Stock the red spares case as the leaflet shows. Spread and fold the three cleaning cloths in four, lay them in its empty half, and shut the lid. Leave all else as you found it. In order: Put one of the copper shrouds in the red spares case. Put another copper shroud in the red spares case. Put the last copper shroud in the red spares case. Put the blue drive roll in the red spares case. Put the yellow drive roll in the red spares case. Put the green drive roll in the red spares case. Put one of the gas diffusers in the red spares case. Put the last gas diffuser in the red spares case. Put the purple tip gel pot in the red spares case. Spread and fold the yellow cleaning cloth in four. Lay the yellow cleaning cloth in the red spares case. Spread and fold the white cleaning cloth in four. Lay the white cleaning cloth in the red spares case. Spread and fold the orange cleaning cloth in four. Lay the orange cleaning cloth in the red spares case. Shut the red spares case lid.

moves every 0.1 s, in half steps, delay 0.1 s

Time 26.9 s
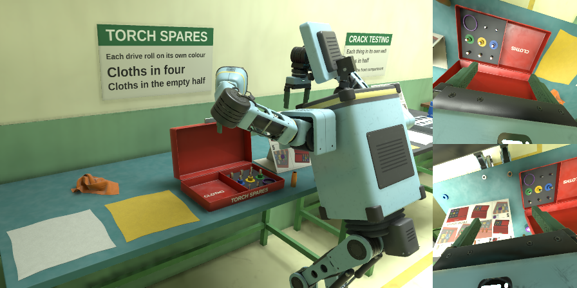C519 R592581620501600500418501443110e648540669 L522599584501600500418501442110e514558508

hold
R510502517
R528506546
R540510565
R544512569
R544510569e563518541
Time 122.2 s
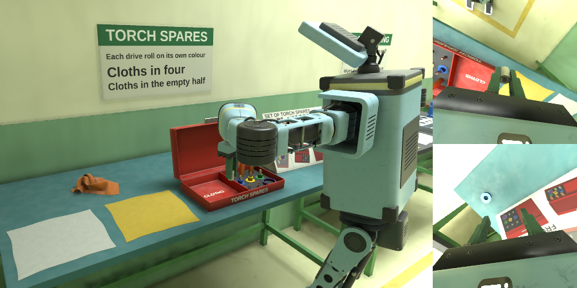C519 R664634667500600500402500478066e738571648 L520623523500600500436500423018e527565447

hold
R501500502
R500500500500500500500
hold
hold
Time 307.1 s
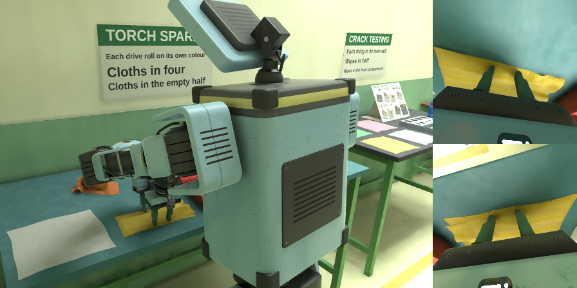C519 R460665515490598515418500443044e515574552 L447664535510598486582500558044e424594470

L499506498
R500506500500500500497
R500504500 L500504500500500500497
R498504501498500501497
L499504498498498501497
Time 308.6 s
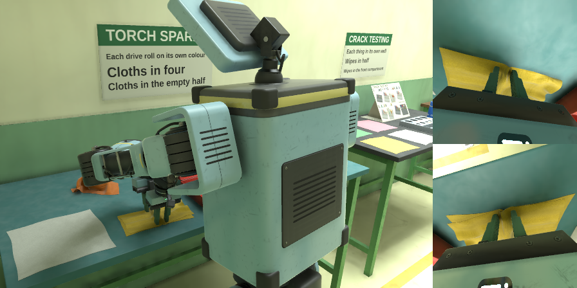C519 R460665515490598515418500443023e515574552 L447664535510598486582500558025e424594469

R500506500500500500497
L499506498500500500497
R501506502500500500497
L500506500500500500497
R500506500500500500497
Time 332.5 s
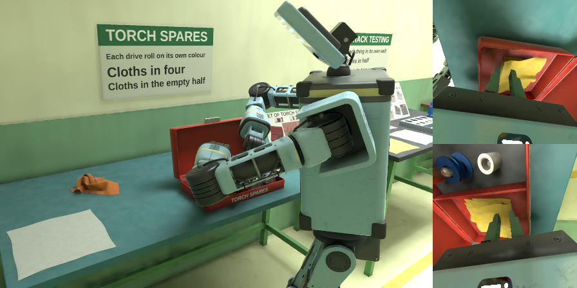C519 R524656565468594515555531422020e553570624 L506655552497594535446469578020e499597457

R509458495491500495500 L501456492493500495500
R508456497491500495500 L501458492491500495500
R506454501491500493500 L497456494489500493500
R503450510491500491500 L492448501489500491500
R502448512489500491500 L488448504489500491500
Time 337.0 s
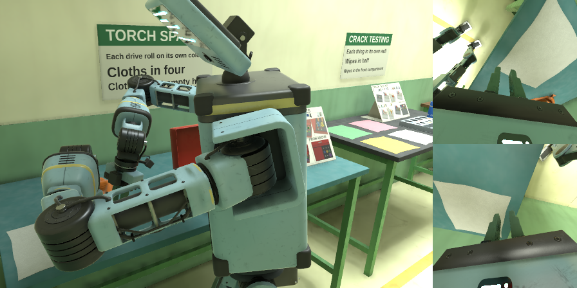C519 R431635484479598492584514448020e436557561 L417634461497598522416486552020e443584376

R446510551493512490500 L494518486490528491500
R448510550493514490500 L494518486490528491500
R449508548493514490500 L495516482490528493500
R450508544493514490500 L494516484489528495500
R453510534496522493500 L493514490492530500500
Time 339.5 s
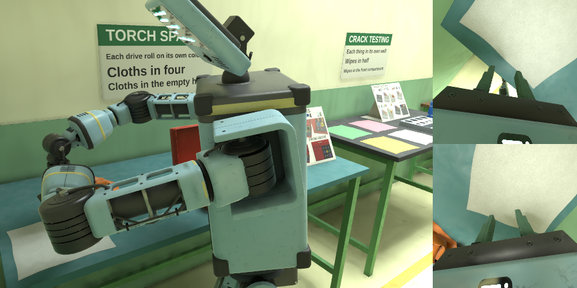C519 R377651510502600497465498406044e435572556 L405652459489599506542499591044e440584386

R479518502495534494500 L491516510503530503500
R479518502496534493500 L491514510501530502500
R479518502496534493500 L489514509501530502500
R479518502495534494500 L491514510503530503500
R477518502497534495500 L491516510503528505500
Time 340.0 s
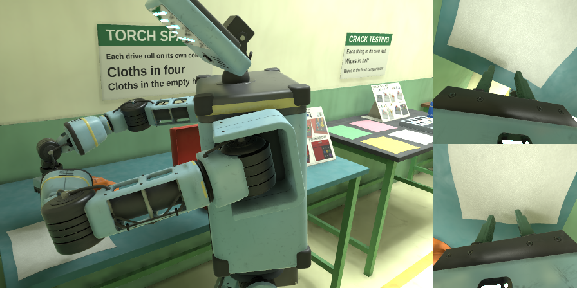C519 R372656511507599492437498422044e433577548 L402656462489599511566499575044e440586388

R477518500498534493500 L491514510503528505500
R479518500496530493500 L491514508501528502500
R487510501497518497500 L494508507502518501500
hold
hold
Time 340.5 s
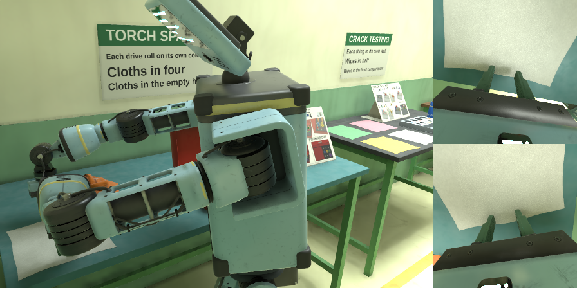C519 R367660511510599487419500442044e433583536 L400659464489598515581500558044e440587390

hold
R499512504 L499510498
R496522505502502501500 L495520496
R494526505e507524433 L495524496
R497520503e511524410 L496520499499500502500
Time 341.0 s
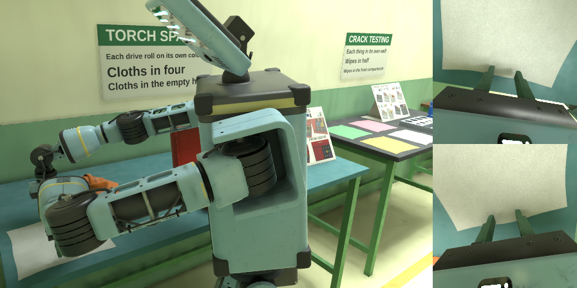C519 R366662512509599487418500443044e433585534 L400660464489598516582500557044e440588390

R503512503e510518436 L499512498
Re505508476
hold
R500500500
hold
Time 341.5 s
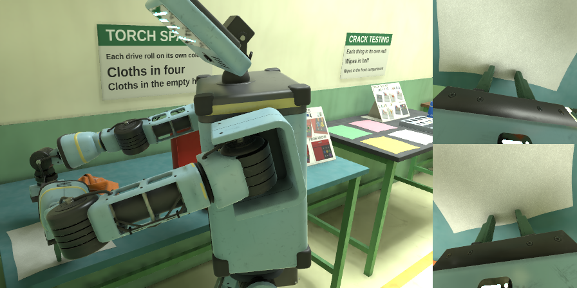C519 R366665513509599487418500443044e435588521 L399664464489598516582500557044e441590390

hold
hold
hold
L500502500
R500502500 L500504500
R501506498 L499506502
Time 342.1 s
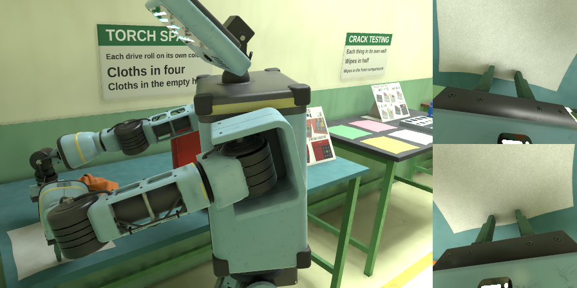C519 R366665513509599488418500443044e435588520 L399664464489598516582500557044e441590390

R501508498 L499506502
R502506501 L499508502
R502508501
hold
hold
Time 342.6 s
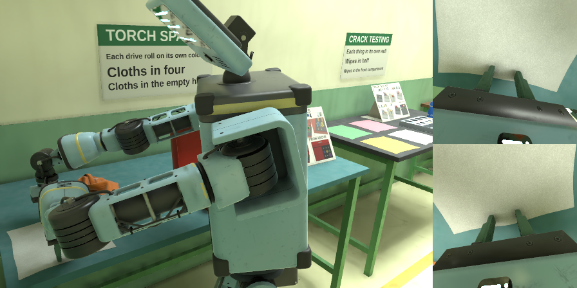C519 R366666512508599488418500443043e435588522 L399664464489598516582500557043e441590391

R501506498498500499497 L500506500498500499497
hold
R499506498500500500497
R499504498 L500504500
R498504499498500499497
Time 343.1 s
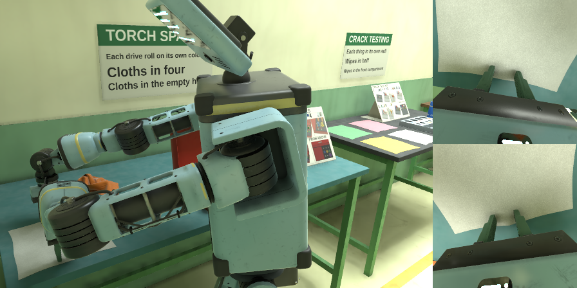C519 R367666513509599488418501443038e435588522 L399664465489598516582500557043e441590391

hold
R498504499499500502497 L499504498499500502497
hold
R501504498500500500497 L497506497500500500497
hold
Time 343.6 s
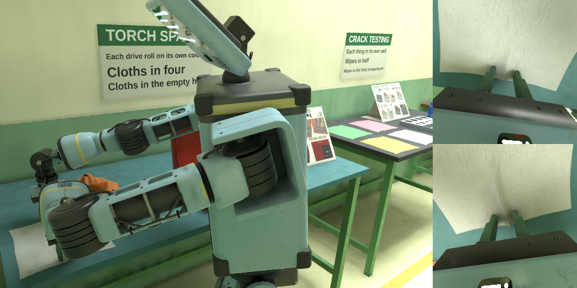C519 R366666513509599488418500443029e435588521 L399664465489598516582500557035e441590391

R500504500498500499497 L498506499498498499497
hold
R499506498500500500497 L501506498499500502497
hold
R500506500500500500497 L498506499500500500497
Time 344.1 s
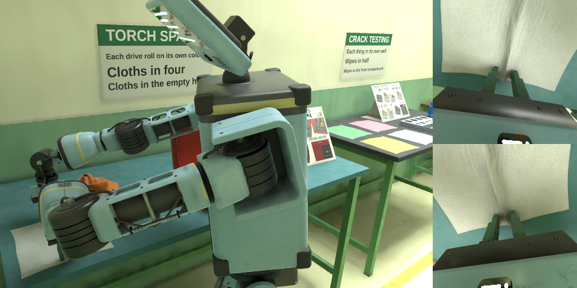C519 R367666512509599488418500443024e435588522 L399664465489598516582500558029e441590391

R500506500
R500506500498500499497 L499506498498500499497
hold
R500506500500500500497 L498506499500500500497
hold
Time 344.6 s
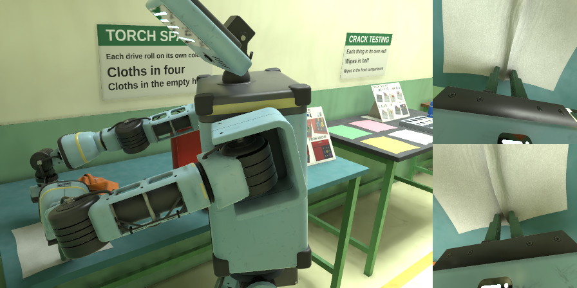C519 R366666512509599487418500443015e435588523 L399664465489598516582500558021e441590391

R501506498500500500497 L499508498500500500497
hold
R500506500498500499497 L499506498498500501497
hold
R500506500500500500497 L498508499500500500497
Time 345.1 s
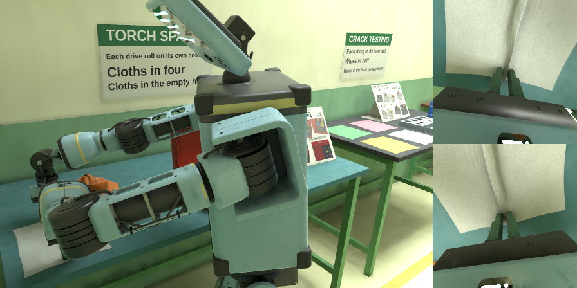C519 R366666512509599487418500443011e435588523 L399664465489598516582500557015e441590391

hold
R500506500500498500497 L499506498500500500497
hold
R502508501 L499506498498500499497
R502506501
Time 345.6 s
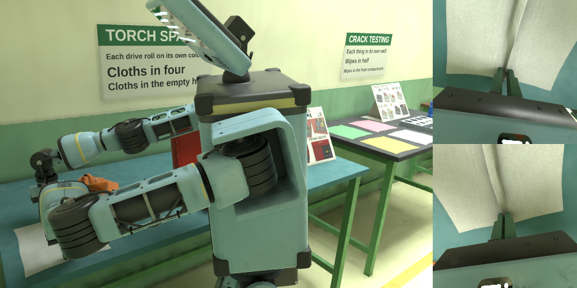C519 R366666512508599488418500442002e435588523 L399664465489598516582500557006e441590391

L499508498500500500497
hold
L501506498
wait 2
L500508500498500499507
hold
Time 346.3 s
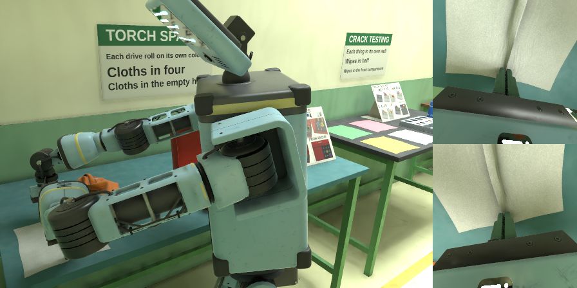C519 R366666512508599487418500442002e435588521 L399664465489598516582500557002e441590391

L501506498
hold
R502508501
hold
R502506501 L500508500
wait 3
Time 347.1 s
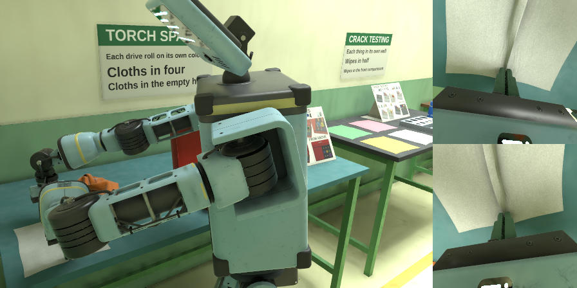C519 R366666512508599488418500442002e435588521 L399664465489598515582500557003e441590391

hold
L501506498
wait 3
R501494498501502498497e491484562 L500494500500500500504
R501482498e486472592 L500482500
R502470501e490470572 L499472502
R503462497498500499504e496472543 L502464501
R504454495 L502458499501498498500
